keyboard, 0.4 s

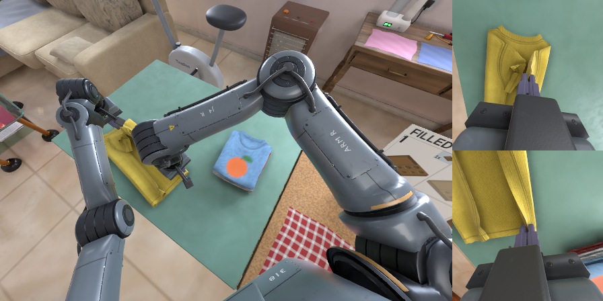R -179 570 184, -8 99 9, 64 -1 77, 6. L -443 509 359, -18 97 17, 64 -2 77, 3. Camera 1409, 0 90 43, 100 0 0

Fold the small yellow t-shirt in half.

R> a5 f2 s4 i3 l1 z2 L> a16 f10 s16 i2 l2 x2
